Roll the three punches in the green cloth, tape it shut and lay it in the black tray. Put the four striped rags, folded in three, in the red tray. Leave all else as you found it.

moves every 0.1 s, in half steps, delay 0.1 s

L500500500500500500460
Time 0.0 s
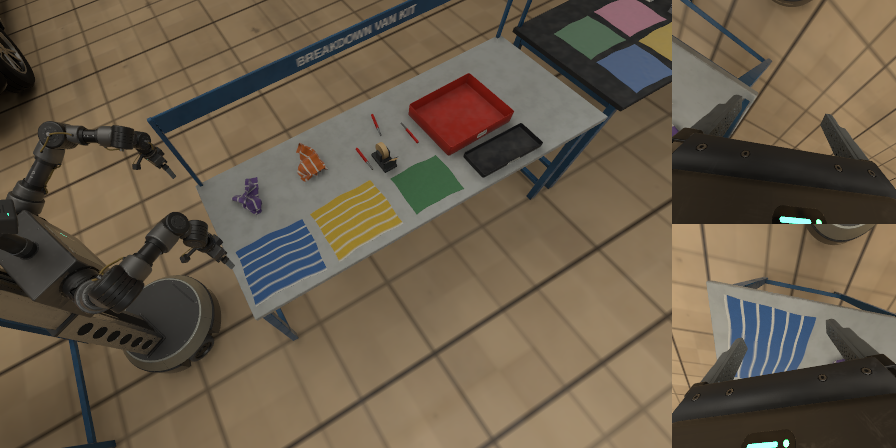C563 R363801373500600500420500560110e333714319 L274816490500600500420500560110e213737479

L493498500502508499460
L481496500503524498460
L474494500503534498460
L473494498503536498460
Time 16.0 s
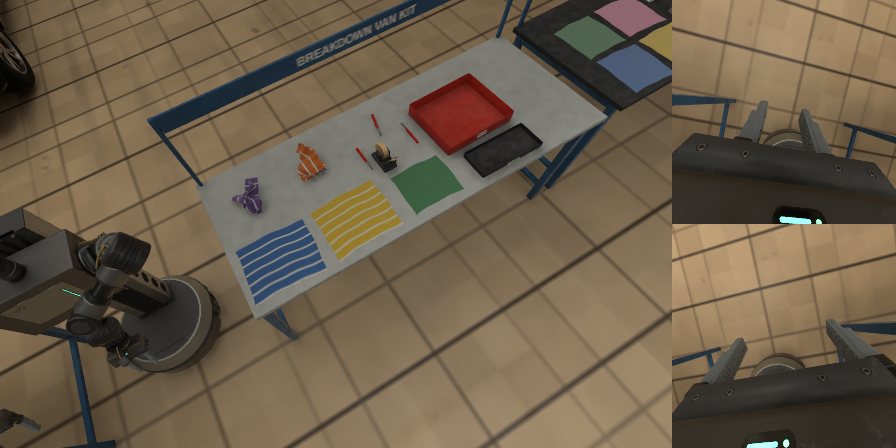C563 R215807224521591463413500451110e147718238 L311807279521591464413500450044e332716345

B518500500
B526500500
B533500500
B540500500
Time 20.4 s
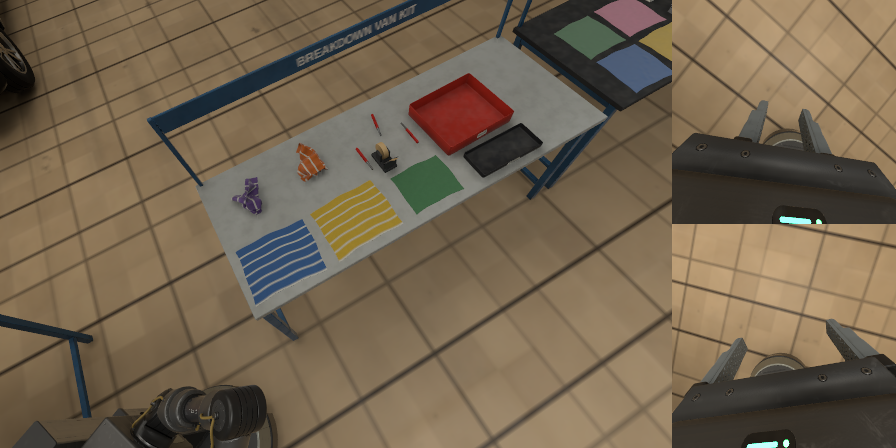C563 R381807087536591478448500415110e315718067 L439807181536591478447500415044e426716250

B552504583
B553504585
B553504586
R502500503 B552504585
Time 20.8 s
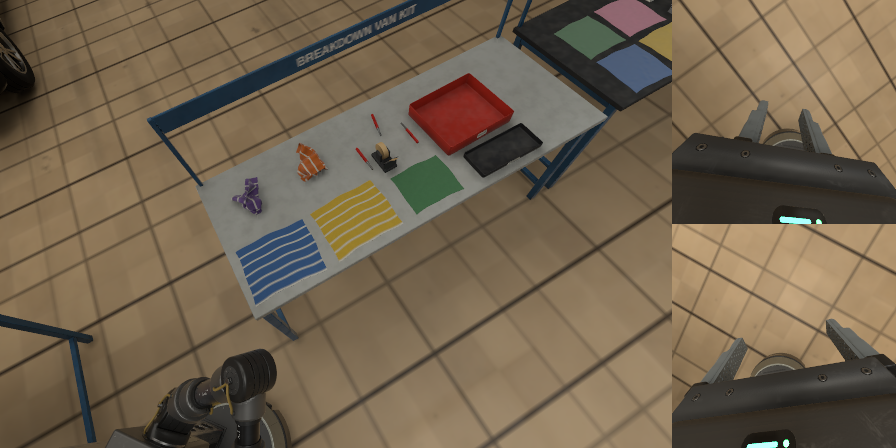C563 R426807100541591488470500405110e367718064 L459807205540591488470500405044e430716269

B553505588
B552505586
B551504582
B549504577
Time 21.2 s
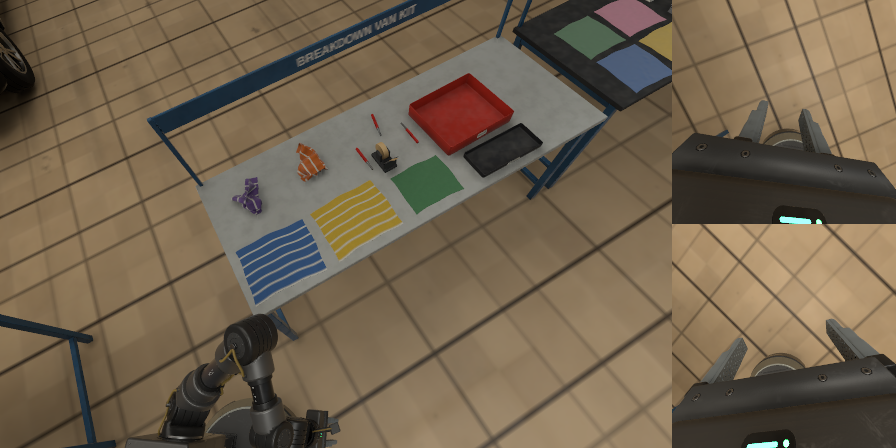C563 R468807125542591498496500400110e420718075 L472807235542591498495500400044e428716289

B548504578
B545504573
B543504570
B540503564
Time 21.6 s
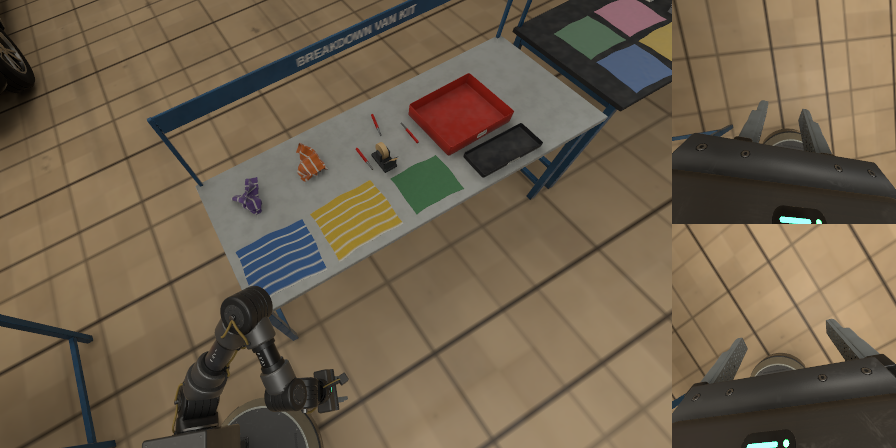C563 R499807156542591508519500402110e464718096 L478807264541591508519500402044e422716306

B537503558
R498498497 B534503554
B531502551
L500500500 B527502542
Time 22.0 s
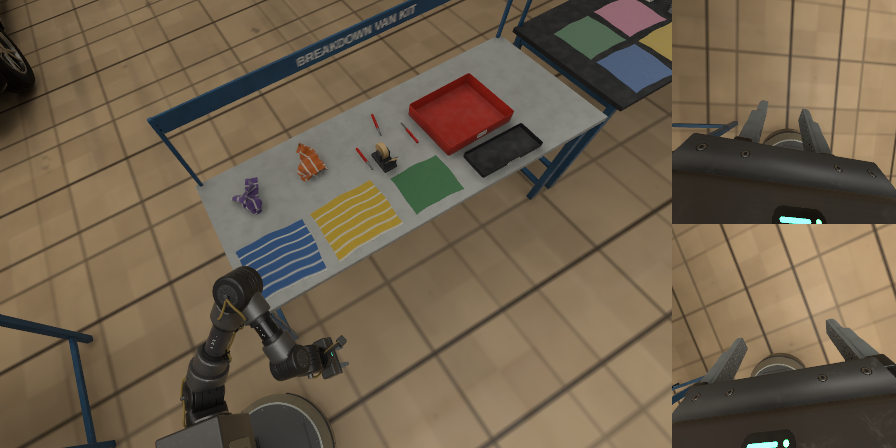C563 R518807185539591516537500407110e495718120 L477807288539591516536500407044e415716318

B523502537
B520502530
R498498497 B516501523
B511501517
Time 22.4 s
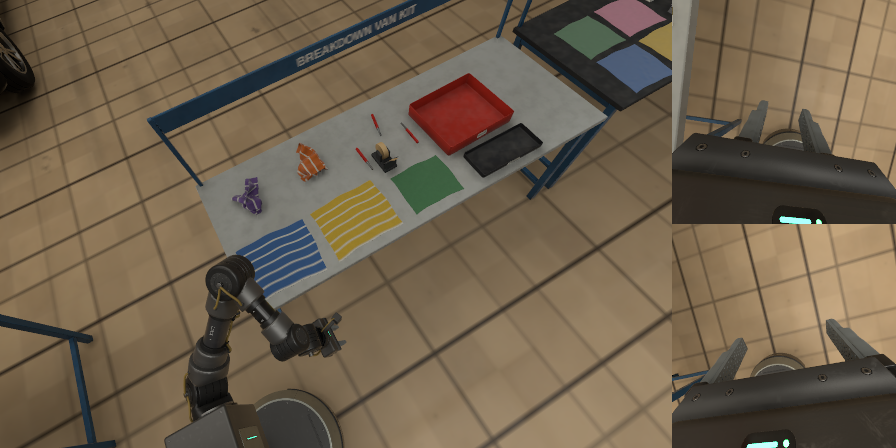C563 R527807206537591520547500412110e512718138 L475807303537591520547500412044e410716326

R500500496 L501498497 B507501512
L500498496
B502501502
B506501502
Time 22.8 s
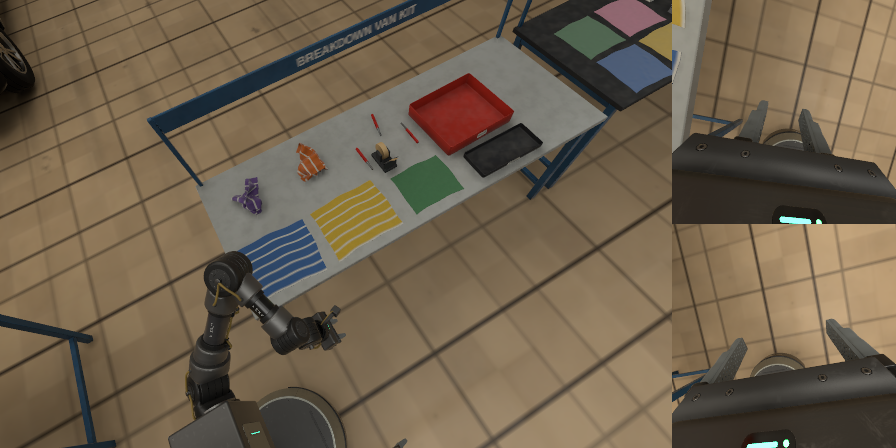C563 R530807212537591521550500414110e517718143 L475807307536591521550500413044e409715328

B512501502
B517501499
B523501496
B528501494
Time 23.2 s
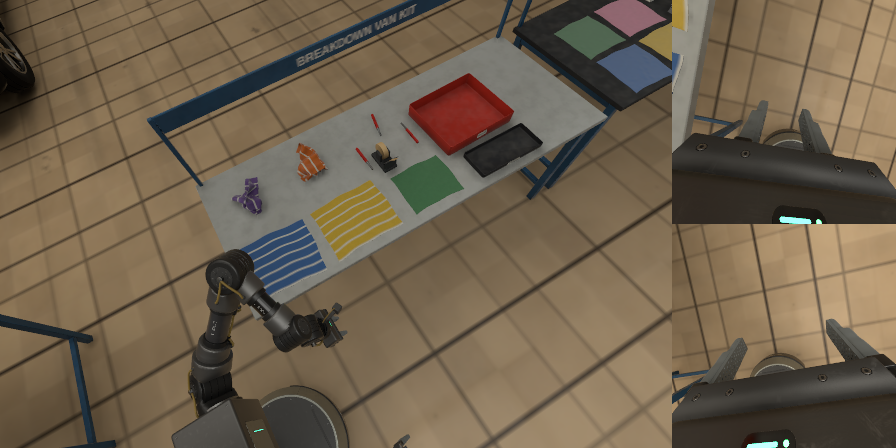C563 R533807216536590522551500414110e521718147 L477807310536591522551500414044e411715330

B533500492
B537500491
B542500491
B547500492
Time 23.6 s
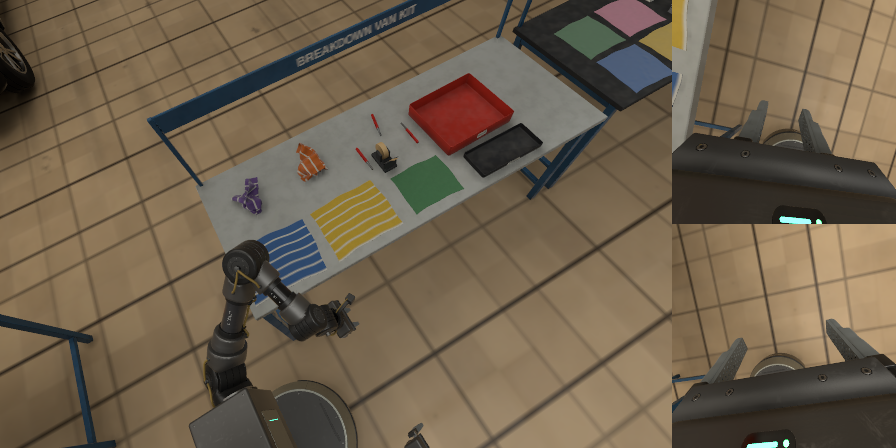C563 R545807223536590522552500415110e533718154 L488807317536591522552500414044e422716337

B551499491
B555499492
B558499493
B561499495
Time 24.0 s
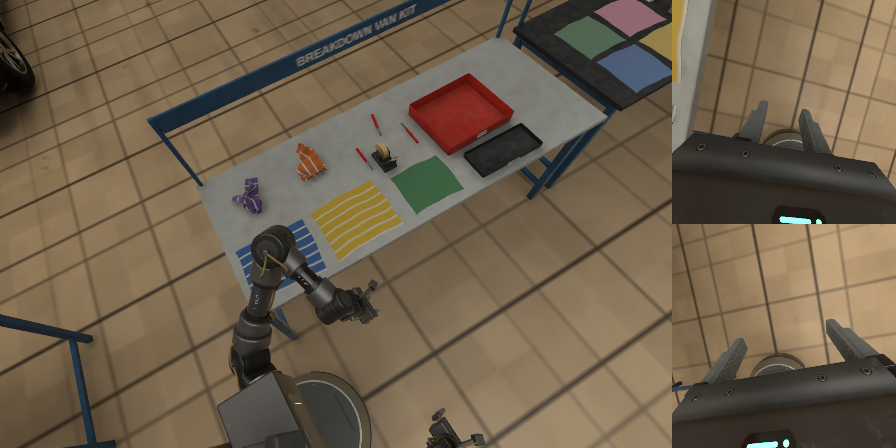C563 R563807234536590522551500414110e551718165 L507807328536591522551500414044e441716348

B564498495
B567498496
B570498498
B572498500
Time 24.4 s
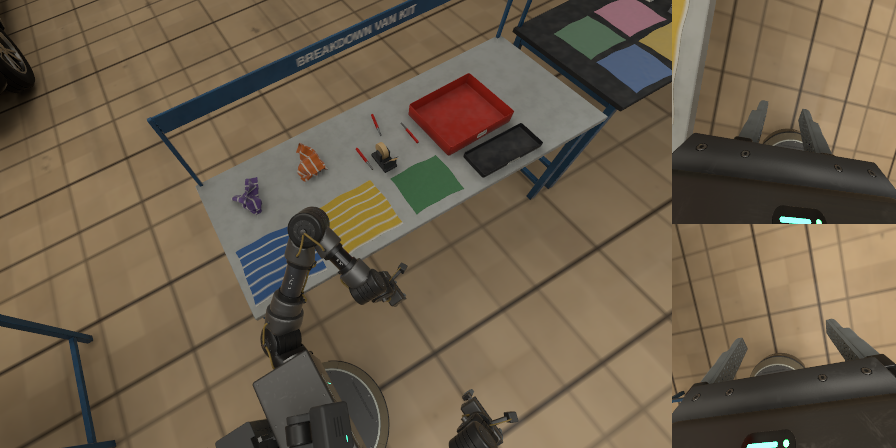C563 R587807246537591522551500414110e574718178 L531807341536591522551500414044e465716362

B573498500
B575499502
B577499503
B576499502
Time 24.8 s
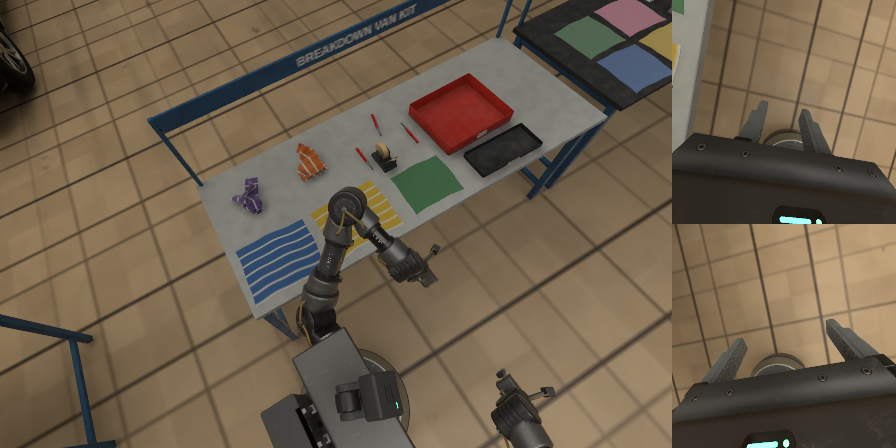C563 R614807261537590522550500414110e601718193 L558807356536591521550500414044e493715377

B578499502
B575499503
B575499503
B576499502
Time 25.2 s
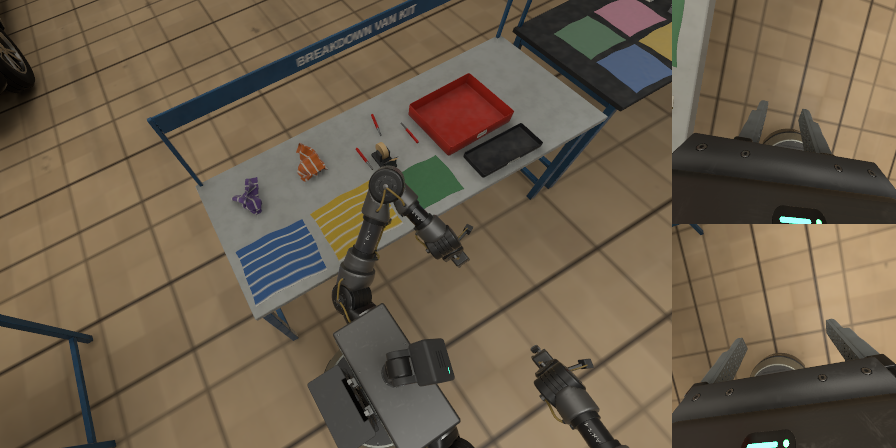C563 R642807278536591521550500414110e629718209 L587807373536591521550500414044e520716394

B575500503
B571500503
B570500501
B567499500
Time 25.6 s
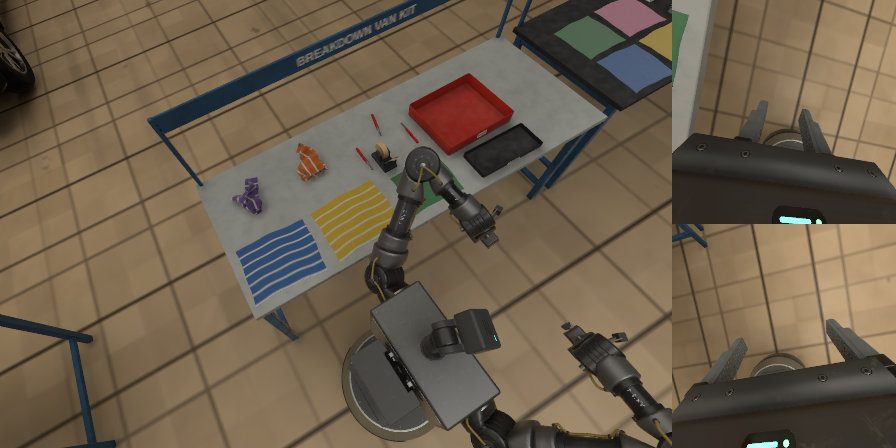C563 R670807295536591522551500414110e657718226 L614807389536591522551500414044e547716410

B564500501
B561500502
B558500501
B556500500
